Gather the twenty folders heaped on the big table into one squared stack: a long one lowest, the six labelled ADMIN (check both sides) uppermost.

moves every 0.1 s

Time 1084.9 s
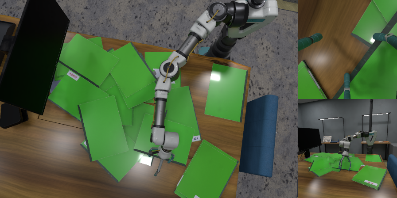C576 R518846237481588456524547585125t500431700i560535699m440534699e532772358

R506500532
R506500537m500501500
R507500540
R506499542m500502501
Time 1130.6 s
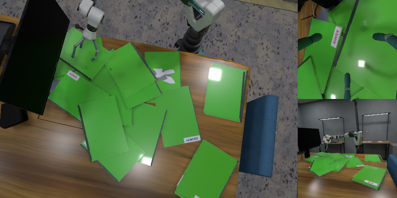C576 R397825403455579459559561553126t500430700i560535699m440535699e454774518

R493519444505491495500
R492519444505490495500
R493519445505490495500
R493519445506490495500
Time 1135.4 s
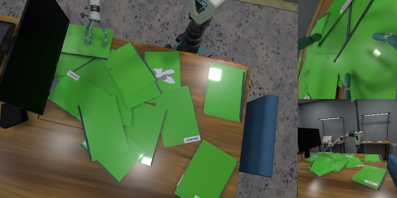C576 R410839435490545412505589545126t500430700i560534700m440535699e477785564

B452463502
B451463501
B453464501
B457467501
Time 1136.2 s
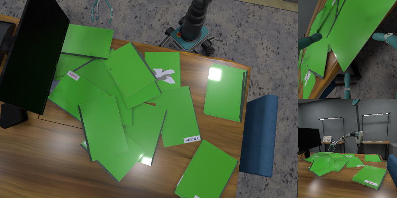C576 R419840478490545411506589545126t500430700i560534700m440535699e485784606

hold
hold
hold
hold
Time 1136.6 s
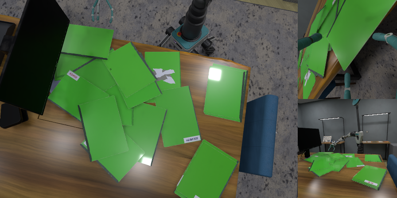C576 R420839477490545411505589545126t500430700i560534700m440535699e485784607

hold
hold
hold
hold
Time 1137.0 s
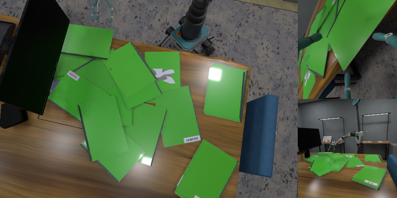C576 R419839478490545411505589545126t500430700i560534700m440535699e485784607

hold
R499511500496501501500t500503500i496498500m503498500
R496524500492501501500t500509500i492496500m508495500
R494536500489502501500t500511500i489494500m510494500
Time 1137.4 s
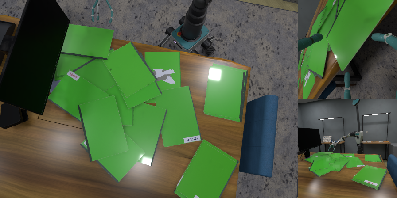C576 R419842478490542410505591542119t500434700i557532699m443533699e486789606

R491538499488503502500t500511500i489494500m511494500
R493532493490503502500t500511500i489494500m511494500
R494523487493502502500t500511500i489494500m510494500
R496512481496501501500t500512500i490494500m510494500
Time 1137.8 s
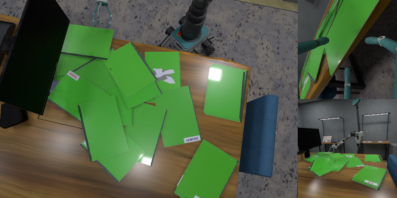C576 R415852476487531406504595530088t500449700i543525699m457525699e491805601

R496505478t500512500i491495500m510494500
R498501476t500505499i494496499m507496499
R498500477t500516497i479488496m520488496
R498497480t500501500i499499500m501499500
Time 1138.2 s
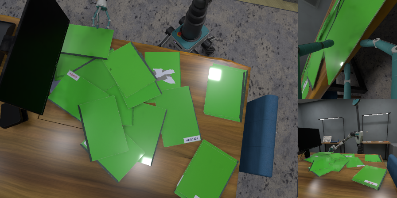C576 R414854468487529405504596529060t500461699i531518698m469518698e490809594

R499494484t500512498i488493498m512493498
R500491490t500494501i510506502m491505502
R501490495t500496501i506504501
R501492499m491505502
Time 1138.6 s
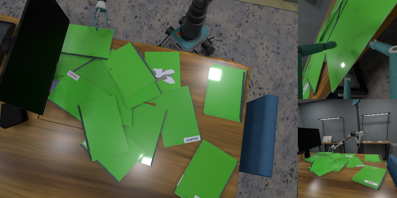C576 R413851464486529405504596529058t500463699i530518699m470517699e488809592

hold
hold
Rm499500500
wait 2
Rm499500500
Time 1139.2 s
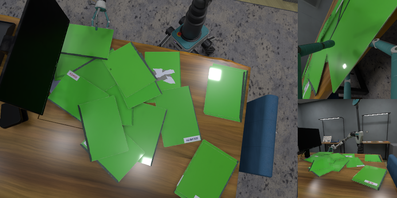C576 R413850464486529405504596529065t500461700i533519699m466520700e488808593

Rt500514500
hold
Rt500522495
Rt500521494
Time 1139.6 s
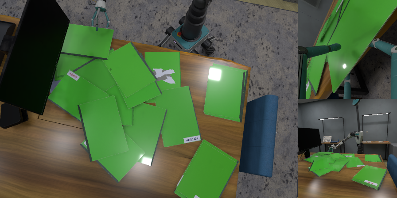C576 R413850464486529405504596529051t500481697i533519699m466520700e488808593

Rt500521493
Rt500518494
Rt500516495
Rt500514495
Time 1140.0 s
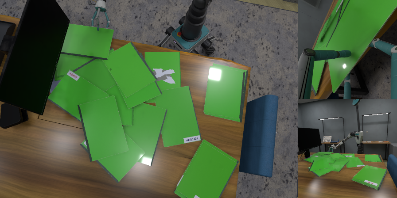C576 R413850464486529405504596529043t500506689i533519699m466520700e488808593

Rt500513496
Rt500513495
Rt500513495
Rt500514493
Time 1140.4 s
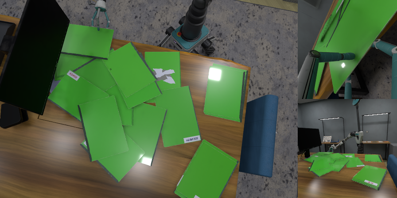C576 R413850464486529405504596529051t500514688i533523699m466523700e488808593

Rt500515492
Rt500516490i500496500m500496500
Rt500517488
R502497500t500518488
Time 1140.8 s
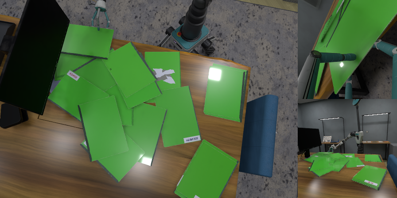C576 R413850464486529405504596528055t500517686i534525699m466525700e488808593

R503488500
R513481498
R529479495500501501500
R544481491499501501500
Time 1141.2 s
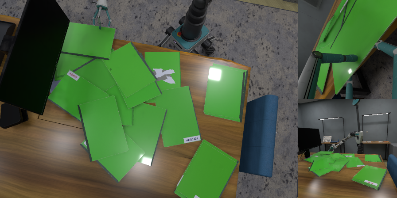C576 R419844463486529405504596529059t500520684i534528699m465527700e488806596

R553482489
R556483488498499500500
R557483488497499500500
R557483488t500509496
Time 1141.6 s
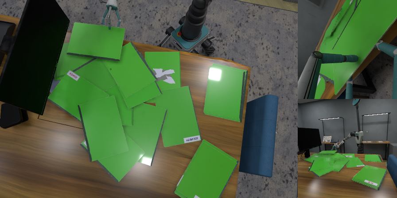C576 R437838459486527405504596527061t500521684i534529700m465528700e493804603

R557482487497500500500t500512495
R549476481494501497500
R536467470489503491500t500514492
R519456459483504485500t500517488
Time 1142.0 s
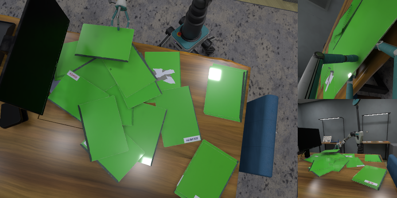C576 R452829452485520403511598519063t500522685i534530700m465529700e496805606

R504449450480504480500t500517487
R496446448478504477500
R492446448478503474500
R492450452478502472500
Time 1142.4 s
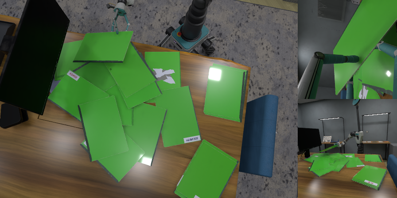C576 R450810434483501401538592494065t500524684i534531700m465530700e494817592

R493454456479500470500
R494459460480498469500
R494462464481497467500
R495466467482496466500
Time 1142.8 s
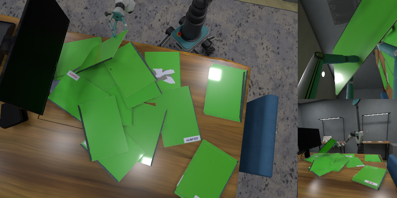C576 R448795421483485403569568477065t500524684i534531700m465530700e494826575

R495468469483495466500
R496470471484493466500
R496471472484492466500
R496473473484491466500
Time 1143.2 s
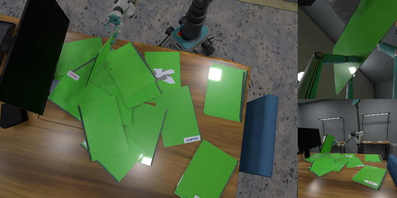C576 R445784411482474405592530474064t500524684i534531699m465530700e494830561

R496472473484490466500
R496474475485490468500
R497476478486490472500
R499483483490492479500
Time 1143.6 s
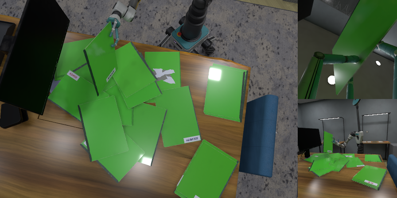C576 R444775403482465408598492484064t500524684i534531699m465530700e494832548

R500490490494496488500
hold
hold
hold
hold
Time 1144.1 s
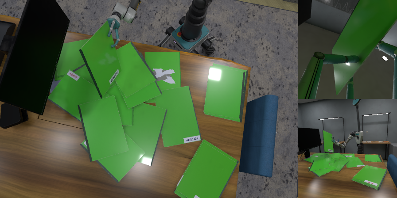C576 R443773401481463409598484486064t500524684i534531699m465530700e495833544

R514504499502499506500
R528507497504498512500
R545513496507496520500
R558516494508494527500
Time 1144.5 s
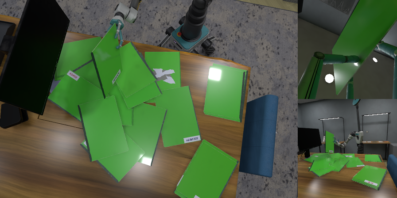C576 R453776400489466407599499488064t500524684i534531699m465530700e494832547

R566520493508492531500
R570521493507491534500e477477520
R571521493505490535500
R572521493503490536500
